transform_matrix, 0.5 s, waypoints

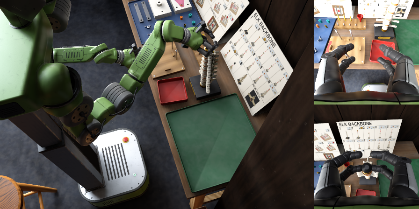R 655 44 1174, 80 0 -59, 0 -100 -1, 15, tips 19 -16 131, 18 16 131, -18 17 130, -18 -17 130. L 390 164 1000, 80 0 -60, 0 -100 0, 60, tips 18 38 147, 18 -38 147, -18 -38 146, -18 37 146. Base. Camera 270 -706 2196, 7 47 -88, 96 -28 -7
right matrix: 0.593 -0.005 0.805 0.655 -0.007 -1.000 -0.001 0.044 0.805 -0.005 -0.594 1.174; gripper: 0.015; thumb: 0.019 -0.016 0.131; index: 0.018 0.016 0.131; middle: -0.018 0.017 0.130; ring: -0.018 -0.017 0.130
left matrix: 0.601 -0.002 0.799 0.390 -0.002 -1.000 -0.001 0.164 0.799 -0.001 -0.601 1.000; gripper: 0.060; thumb: 0.018 0.038 0.147; index: 0.018 -0.038 0.147; middle: -0.018 -0.038 0.146; ring: -0.018 0.037 0.146
base: 0.000 0.000 0.000

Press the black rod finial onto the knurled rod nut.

right matrix: 0.600 -0.004 0.800 0.654 -0.003 -1.000 -0.003 0.044 0.800 -0.001 -0.600 1.165; gripper: 0.016; middle: -0.018 0.001 0.122; ring: -0.018 -0.001 0.123
left matrix: 0.603 -0.002 0.798 0.391 -0.002 -1.000 -0.001 0.164 0.798 -0.002 -0.603 1.000; ring: -0.018 0.038 0.146
